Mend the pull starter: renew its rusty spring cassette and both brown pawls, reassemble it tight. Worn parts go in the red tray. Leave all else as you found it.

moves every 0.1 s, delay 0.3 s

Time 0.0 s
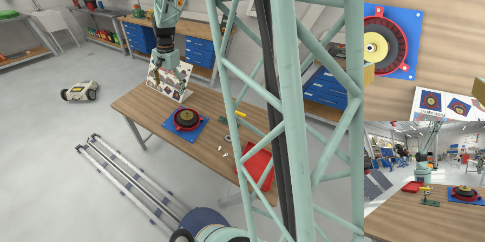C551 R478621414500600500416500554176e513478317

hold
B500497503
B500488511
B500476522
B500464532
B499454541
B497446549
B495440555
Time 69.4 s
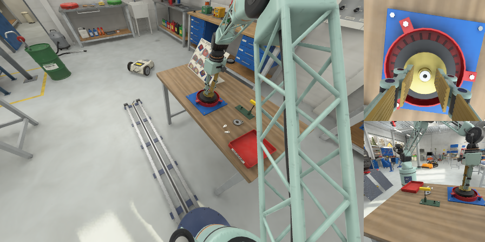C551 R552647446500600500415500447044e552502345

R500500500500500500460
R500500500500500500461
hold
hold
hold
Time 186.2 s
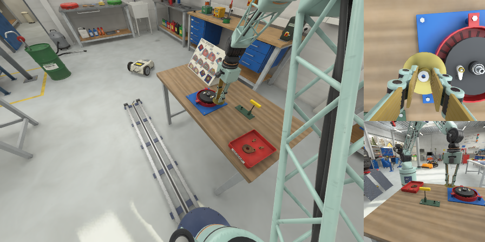C551 R565643423500600499462501593027e560484331

R479502537502482501500
R485504526502487501500
R492504513502493501500
hold
R500500500
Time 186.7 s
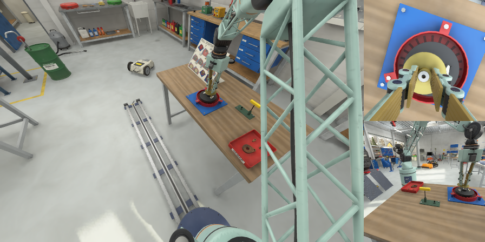C551 R553641444500600498431502572027e553497342

R500500500
hold
R500503500
R500506500
R500509501
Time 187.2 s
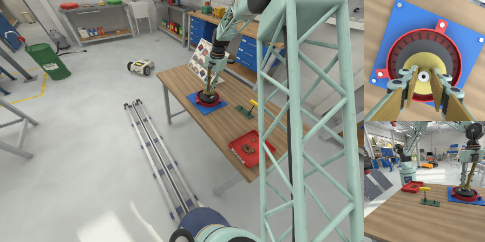C551 R552642447499600500428500570027e552499343

R500510501
R500508500
R500506500
R500503500
R500503500
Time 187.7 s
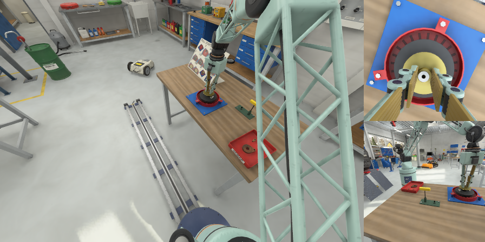C551 R552646447499600499428500570027e552501345

hold
hold
R500500500500500500513
hold
hold
hold
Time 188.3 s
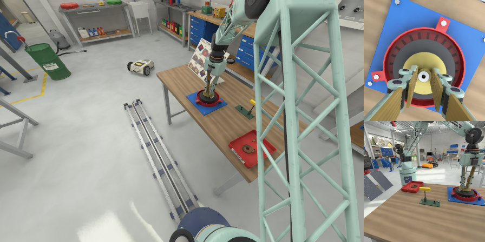C551 R552647447500600500428500570027e552502346

hold
hold
R500498500
R500494500
R500490500
R503486499500498500478
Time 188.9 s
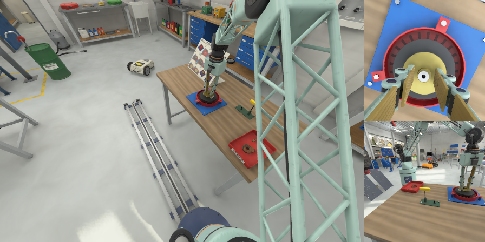C551 R552647447500600500428500570040e552502345

R515484494500490500500
R530482489500481500500
R542487484500475500500
R549493482500473500500
R552500479499472500500
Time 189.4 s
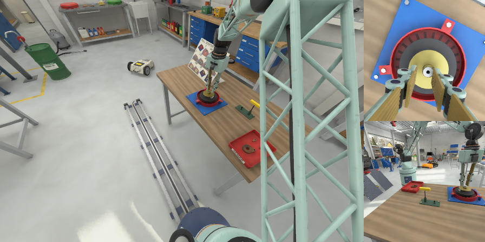C551 R556641445500600500422500562024e553498343

R553502480499472500500
R551505480499472499500
R551509480499472499500
R550513480500471499500
R550516481500471499500
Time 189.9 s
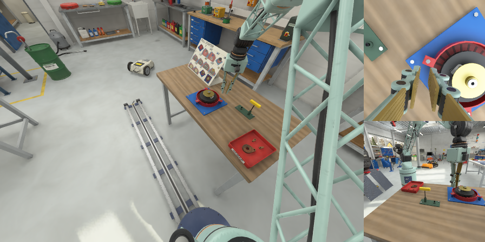C551 R582639436499600501401499517018e567492337

R546523482499472499500
R541528484499473499500
R528530489500478498500
R515525494500484498500
R505515498500491498500
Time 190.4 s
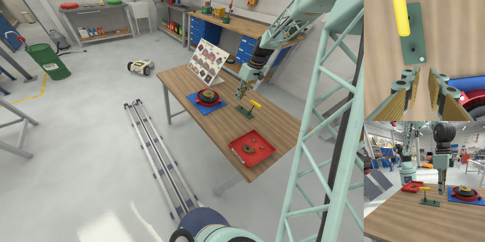C551 R607648426498600500406498466018e583492334

hold
hold
hold
R503503495
R506505489
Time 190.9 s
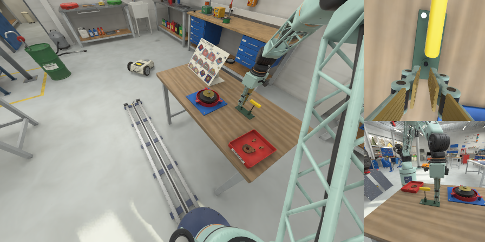C551 R613656424499600500415499447018e588497337

R506505489
R503505493
R501507497
R501508499
R500507500
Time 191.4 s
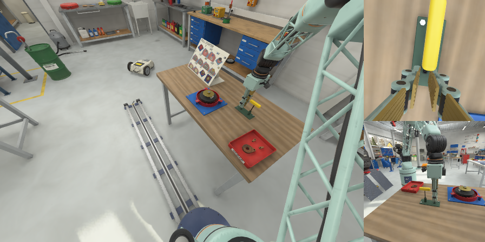C551 R615658421500600500415500447018e589496336

R500504500
R500503501
R500502501
R500501500500500500482
hold
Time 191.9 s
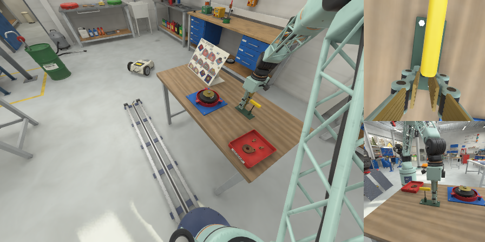C551 R615661420500600500415500447018e590497336

R500500500
hold
hold
hold
hold
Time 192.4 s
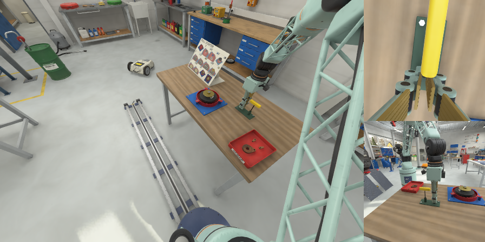C551 R615662420500600500415500447008e590498337

hold
R500495500
R500488500500498500500
R497476501500486500500
R494466502500474500500
R486462505499466500500
R478462509499462500500
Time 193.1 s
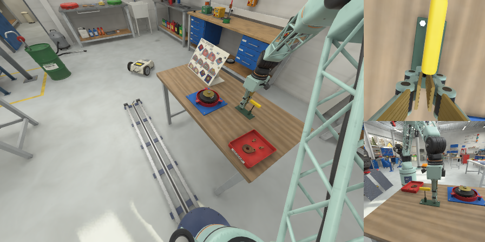C551 R615658420500600500417500445007e589496336

R470469513499461500500
R465474515499461500500
R461481516499461501500
R459487517499461501500
R457491518500461501500
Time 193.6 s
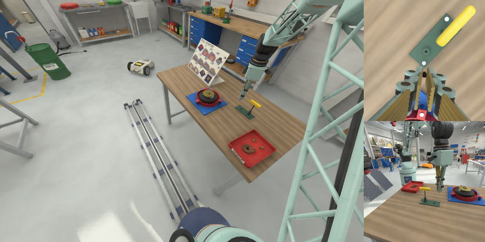C551 R605640424501600500467500406007e582488331

R456495518500461501500
R457498518501461501500
R457500517500461501500
R456502518501461501500
R456504518501461501500
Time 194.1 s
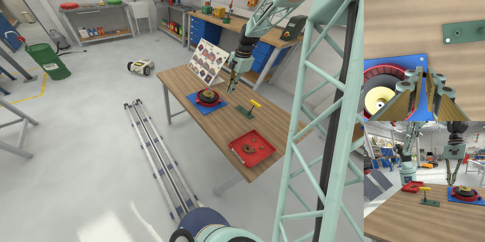C551 R583634433501600499538499407007e570488333

R457506518501461501500
R459508517500463501500
R466509514500469501500
R476508509501477501500
R488505505501488502500
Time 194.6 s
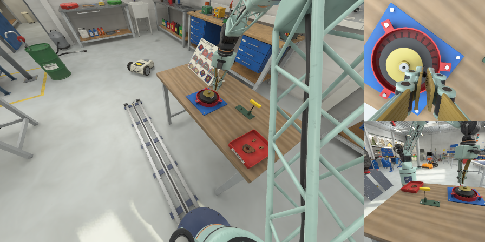C551 R560636442501600499589499455007e557493339

hold
R501500500501500501500
hold
hold
R501502502
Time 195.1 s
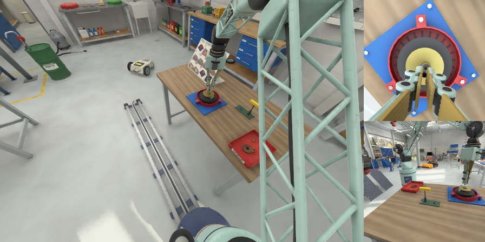C551 R551639445500600500598500481007e551497342

R501504504
R501505504
R501505502
R501505501
R500507500
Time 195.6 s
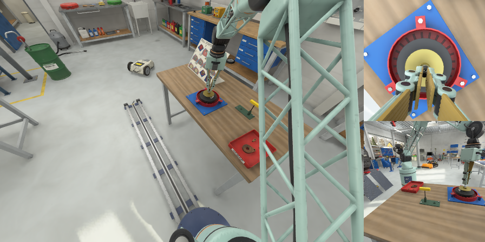C551 R552640446500600500598500481007e552498342

R499505500
R499503500
R500502500
R500503500
R500503500
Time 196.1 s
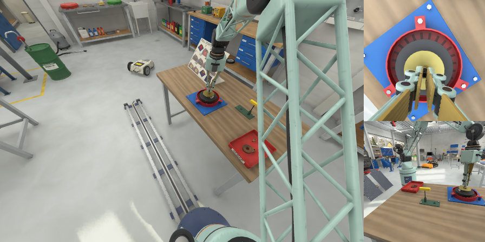C551 R552642446500600500598500481007e552499344

R500502500
hold
hold
R500501500500517500500
R500501500500535500500
R500501500500543500500
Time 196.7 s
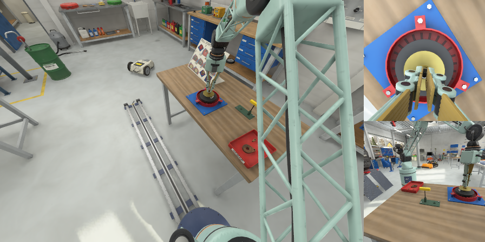C551 R552643446500600500598500481007e552500344

R500501500500543500500
R500501500500542500500
R500501500500542500500
R500501500500542500500
R500501500500543500500
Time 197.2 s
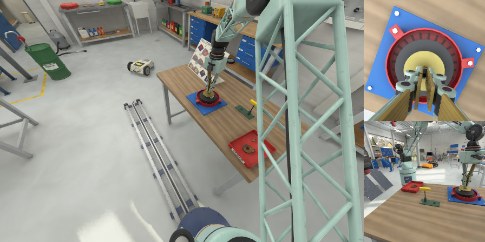C551 R552643447500600500568500426007e552500344

R500501500500543500500
R500501500500543500500
R500501500500542500500
R500501500500542500500
R500501499500543500500
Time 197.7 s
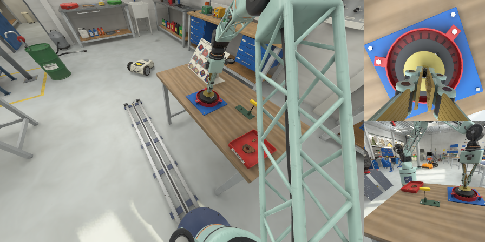C551 R552643447500600500496500400007e552500344

R500501499500543500500
R500501499500543501500
R500501499500542501500
R500501499500542500500
R500501499499542500500
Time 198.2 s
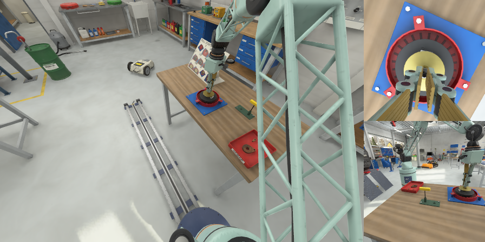C551 R552643447500600500422500438007e552500344

R500501499499543500500
R500502499499543501500
R500502499500543500500
R500502499500543500500
R500502499500542500500
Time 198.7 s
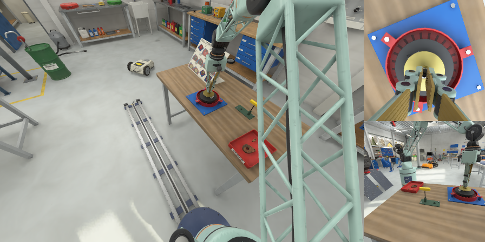C551 R552643447500600500400500503007e552500344

R500502500499542501500
R500502500499542501500
R500502499500543500500
R500502499500543500500
R500502500500543500500
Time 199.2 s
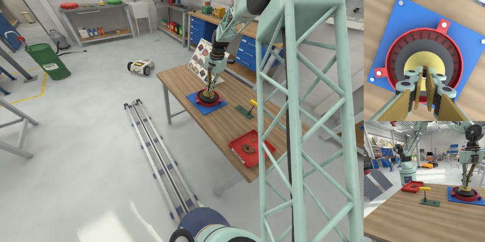C551 R552643447500600500431500573007e552500344

R500502500499542501500
R499502500500542500500
R500502500500543500500
R500502500500543500500
R500502500500542500500
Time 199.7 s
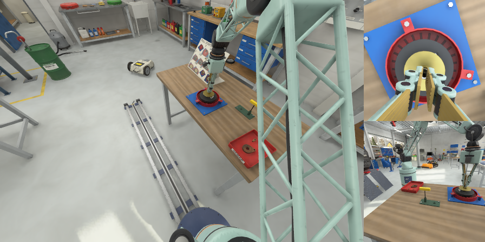C551 R552643447500600500502500600007e552500344

R500502500500542500500
R500502500500543500500
R500502500500543500510
R500502500500542500508
R500502500500532500500
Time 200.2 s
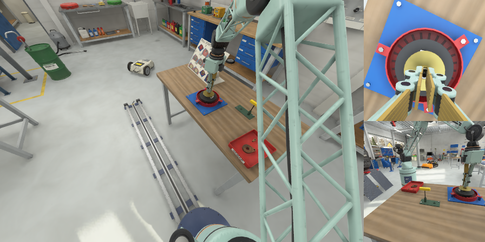C551 R552643447500600500572500569007e552500344

R500502500500501500500
R500499500500472500500
R500499500500458500500
R500500500500456500500
R500500500500457500500
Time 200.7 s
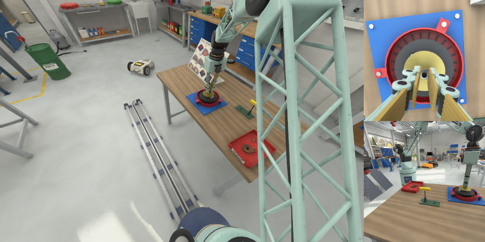C551 R552644446500600500593500536016e552500344

R500500500500457500500
R500500500500457500500
R500500500500457500500
R500500500500458500500
R500500500500458500500
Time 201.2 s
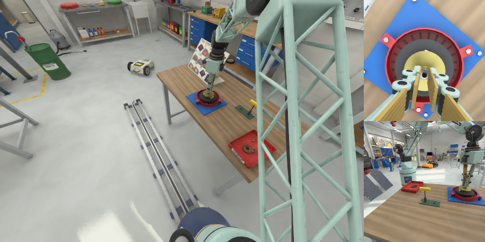C551 R552644446501600500540500592016e552500344

R500500500500458500500
R500500500500457500500
R500500500500457500500
R500500500499458500500
R500500500499458500500
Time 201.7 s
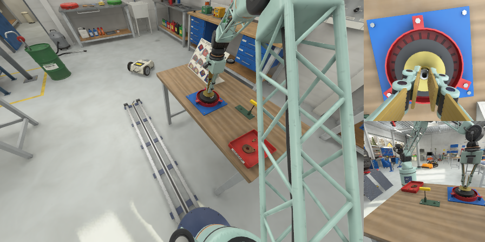C551 R552644446500600501464499593016e552500344

R500500500500457500500
R500500500500457500500
R500500500500458500500
R500501500500458500500
R500500500500457500500
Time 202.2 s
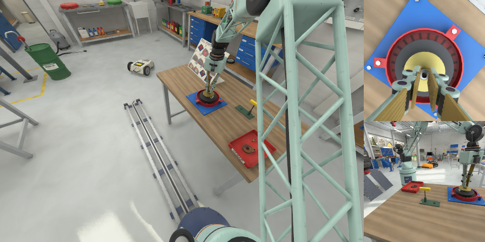C551 R552644446500600500406500533016e552500344

R500500500500457500500
R500500500500458500500
R500500500500458500500
R500500500500457500500
R500500500500457500500
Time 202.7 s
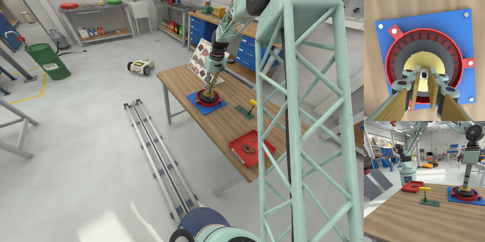C551 R552644446500600500407500464016e552500344

R500500500500457500500
R500500500500458500500
R500500500500458500500
R500500500500457500500
R500500500500457500500
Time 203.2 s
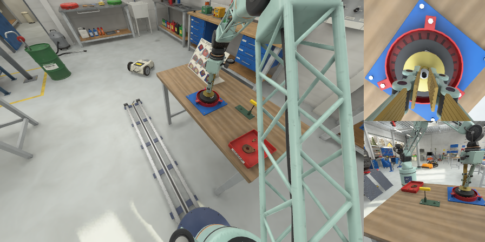C551 R552644446500600500466500406016e552500344

R500500500500458500500
R500500500500458500500
R500500500500457500500
R500500500500457500500
R500500500500458500500
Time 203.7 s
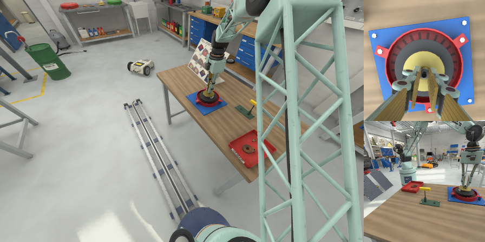C551 R552644446500600500535500406016e552500344

R500500500500458500500
R500500500500458500500
R500500500500465500500
R500500500500481500500
hold
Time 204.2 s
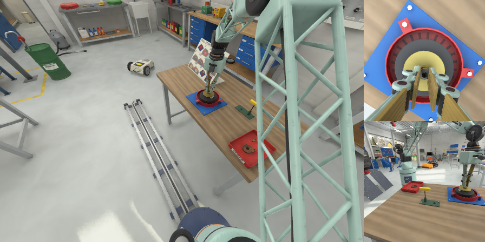C551 R552644446500600500591500458016e552500344

hold
R500500500500518500484
R500499501500536500500
R500499501500543500500
R500499501500543500500
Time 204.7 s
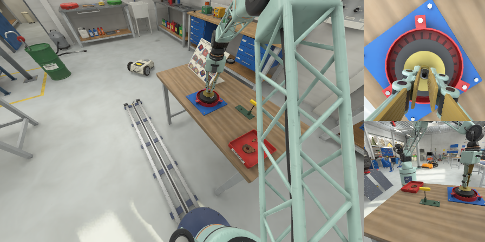C551 R552644446500600500598499480016e552500344

R500499501500543500500
R500499501500543500500
R500499501501542500500
R500499500501542500500
R500499500500543500500
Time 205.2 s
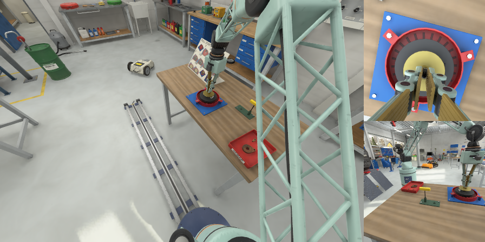C551 R552644447500600499555499417008e552501345

R500499501500543500500
R500499500500542500500
R500500500500542500500
R500500500500543500500
R500500500500543500500
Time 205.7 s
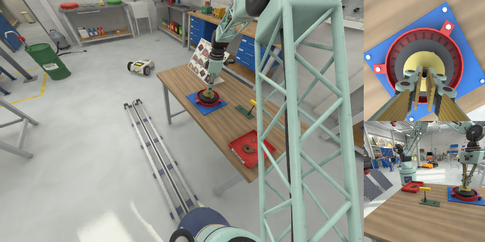C551 R552644447500600500481500402008e552501345

R500500500500542500500
R500500500500542500500
R500500500500543500500
R500500500500543500500
R500500500500542500500
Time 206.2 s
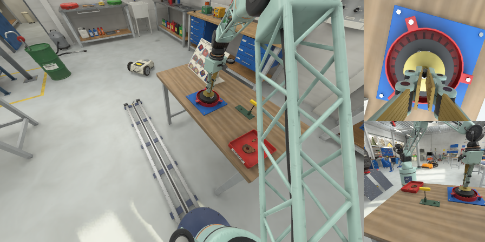C551 R552644447500600500417500444008e552500344

R500500500500542500500
R500500500500542500500
R500500500500543500500
R500500500500543500500
R500500500500543500500
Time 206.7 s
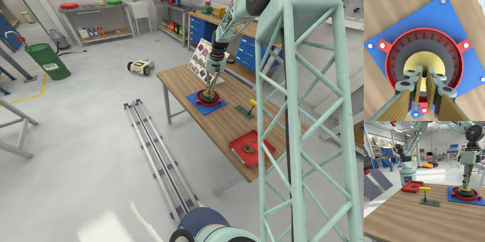C551 R552644447500600500402500519008e552500344

R500500500500542500500
R500500500500542500500
R500500500500543500500
R500500500500543500500
R500500500500542500500
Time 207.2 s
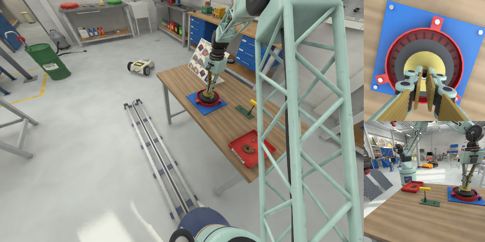C551 R552644447500600500443500582008e552500344

R500500500500542500500
R500500500501543500500
R500500501500543500500
R500500501500543500500
R500500501500542500500
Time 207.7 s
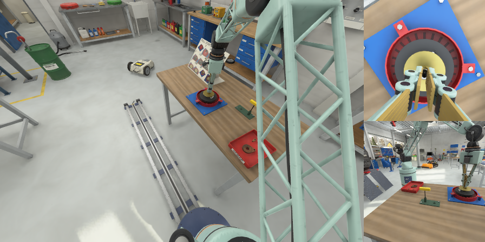C551 R552644447500600500518500598008e552500344

R500500501501542500500
R500500501501542500510
R500500501501543500507
R500500501501533500500
R500500500500501500500
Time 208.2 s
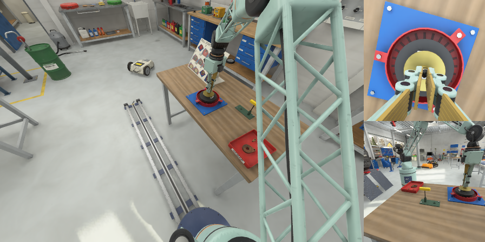C551 R552644447500600500582500557008e552501345

R500500500500471500500
R500500500500458500500
R500500500500456500500
R500500500500457500500
R500500500500458500500
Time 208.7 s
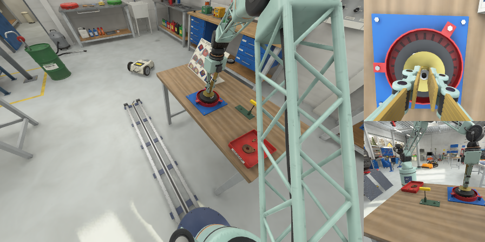C551 R552644447500600500582500557015e552500344

R500500499500458500500
R500500499500457500500
R500500500500457500500
R500500500500457500500
R500500500500457500500
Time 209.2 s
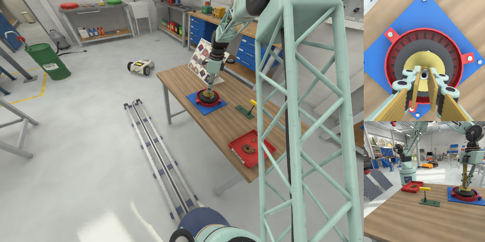C551 R552644447500600500526500597015e552500344

R500500500500458500500
R500500500500458500500
R500500500500457500500
R500500500500457500500
R500500500500458500500
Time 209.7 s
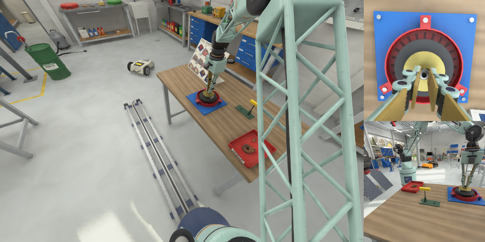C551 R552644447500600501450499587015e552500344

R500500500500458500500
R500500500500457500500
R500500500500457500500
R500500500500458499500
R500500500500458499500
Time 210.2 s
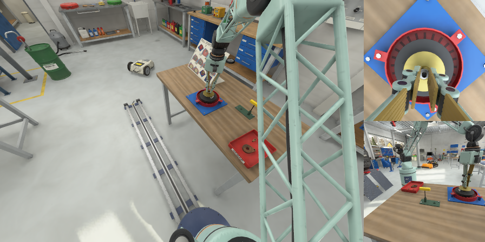C551 R552644447499600500403499526015e552500344

R500500500500457500500
R500500500500457500500
R500500500500457500500
R499500500500458500500
R500500500500458500500
